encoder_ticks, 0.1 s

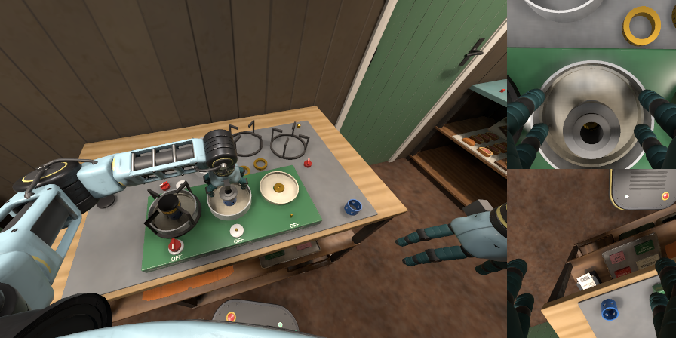R joints 94 108 -84 144 -83 96 127, 274 -349 219, -1 0 -100, 0 100 0, 112, tips 19 -66 131, 19 66 131, -19 66 131, -19 -66 131. L joints 65 40 -77 113 -124 95 2, 460 133 113, 24 10 -97, 38 -93 0, 84, tips 19 50 131, 19 -50 131, -19 -50 131, -19 50 131. Torso joints 737. Base. Camera 129 8 612, 63 7 -77, 11 -99 0
3113,3272,1088,3686,1102,3144,3491,112,19,-66,131,19,66,131,-19,66,131,-19,-66,131,2782,2501,1175,3337,634,3125,2065,84,19,50,131,19,-50,131,-19,-50,131,-19,50,131,737,0,0,2048

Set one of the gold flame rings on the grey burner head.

3113,3272,1088,3686,1102,3144,3490,112,19,-66,131,19,66,131,-19,66,131,-19,-66,131,2826,2473,1194,3305,656,3159,2047,74,19,45,131,19,-45,131,-19,-46,131,-19,47,131,737,0,0,2048
